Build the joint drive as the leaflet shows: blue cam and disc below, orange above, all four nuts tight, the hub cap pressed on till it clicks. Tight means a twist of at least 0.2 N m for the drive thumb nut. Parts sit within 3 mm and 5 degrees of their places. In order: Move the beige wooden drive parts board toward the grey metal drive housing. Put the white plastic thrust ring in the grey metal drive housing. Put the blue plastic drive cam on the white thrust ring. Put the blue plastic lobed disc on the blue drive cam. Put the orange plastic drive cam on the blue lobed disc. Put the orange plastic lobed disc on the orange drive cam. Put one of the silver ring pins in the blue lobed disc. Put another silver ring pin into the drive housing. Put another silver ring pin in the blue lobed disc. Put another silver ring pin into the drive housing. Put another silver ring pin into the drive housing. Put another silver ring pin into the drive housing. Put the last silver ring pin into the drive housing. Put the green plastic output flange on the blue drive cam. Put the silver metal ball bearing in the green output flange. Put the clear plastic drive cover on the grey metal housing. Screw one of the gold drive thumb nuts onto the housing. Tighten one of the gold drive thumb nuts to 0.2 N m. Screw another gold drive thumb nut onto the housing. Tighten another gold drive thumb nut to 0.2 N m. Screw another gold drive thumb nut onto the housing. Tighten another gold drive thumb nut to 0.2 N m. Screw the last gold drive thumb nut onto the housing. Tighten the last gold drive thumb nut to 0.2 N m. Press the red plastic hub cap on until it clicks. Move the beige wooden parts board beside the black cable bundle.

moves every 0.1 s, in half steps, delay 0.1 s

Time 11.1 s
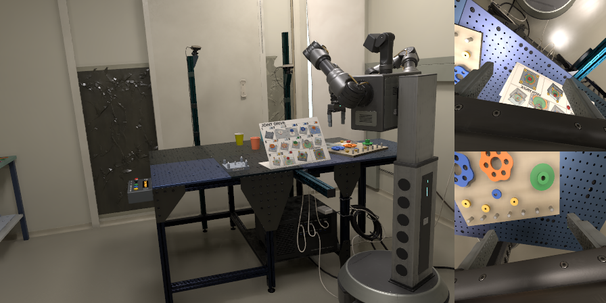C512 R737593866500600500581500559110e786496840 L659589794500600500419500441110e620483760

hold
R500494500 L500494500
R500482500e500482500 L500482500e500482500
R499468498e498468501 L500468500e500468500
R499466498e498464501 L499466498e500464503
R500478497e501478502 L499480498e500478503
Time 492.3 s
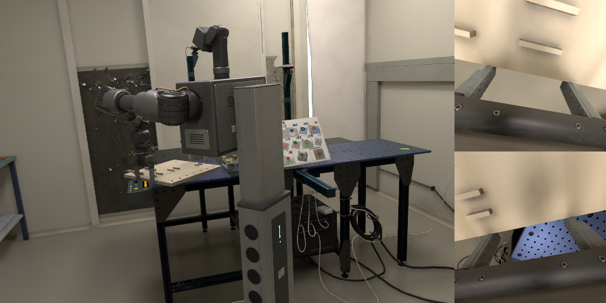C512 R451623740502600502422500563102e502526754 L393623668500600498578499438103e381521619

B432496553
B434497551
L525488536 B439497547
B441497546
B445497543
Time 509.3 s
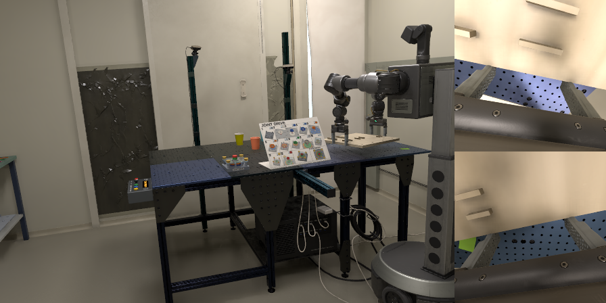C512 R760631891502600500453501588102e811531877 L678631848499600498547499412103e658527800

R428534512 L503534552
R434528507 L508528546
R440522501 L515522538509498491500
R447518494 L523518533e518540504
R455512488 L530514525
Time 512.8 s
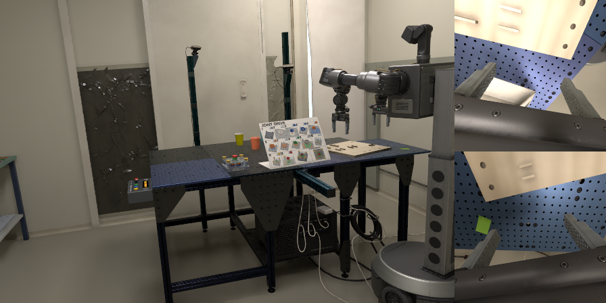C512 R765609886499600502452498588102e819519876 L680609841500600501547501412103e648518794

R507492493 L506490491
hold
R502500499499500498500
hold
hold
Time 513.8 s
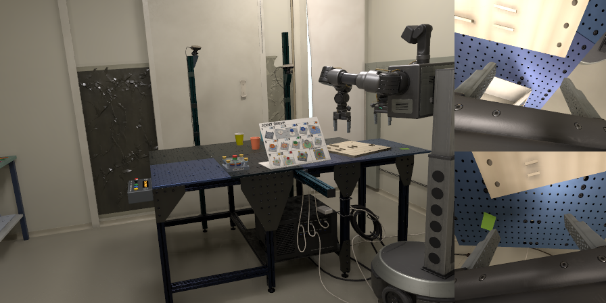C512 R766608885500600501452500588102e821515875 L681608839500600500547500412103e648516793

hold
hold
hold
hold
hold
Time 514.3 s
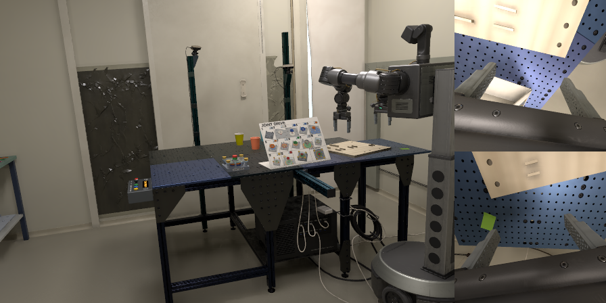C512 R766608885500600501452500588102e821515875 L681608839500600500547500412103e648516793

done
